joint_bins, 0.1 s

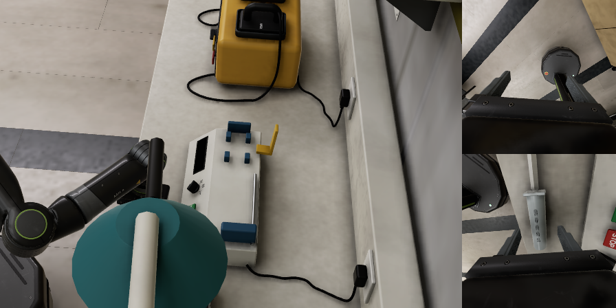R joints -2 63 96 65 -99 -37, 357 -535 37, -14 2 -99, 66 -74 -11, 71. L joints -10 146 141 -54 42 -143, 311 319 277, 0 0 -100, 0 -100 0, 110. Torso joints 769. Camera -152 -1336 1301, 48 48 -73, 75 -66 5

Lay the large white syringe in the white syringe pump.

128 125 127 125 128 127 115 128 128 128 128 128 128 255 128
